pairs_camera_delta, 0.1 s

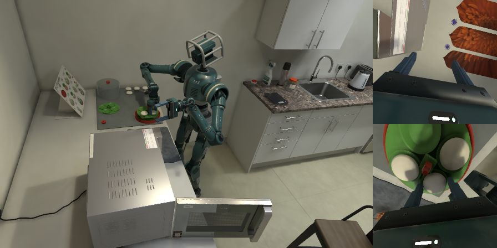R -266 -101 1921, -10 80 59, 45 -49 74, 62. L -159 -60 1323, -83 32 -45, 3 -79 -62, 88. Base. Camera 2056, 11 -80 -59

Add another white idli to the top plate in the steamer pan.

R: position x=+0 y=+0 z=+0 rotation rx=+0.0 ry=+0.0 rz=+0.0 grip=+2 | L: position x=+0 y=+0 z=+0 | base forward=+0 left=+0 turn_left=+0.0
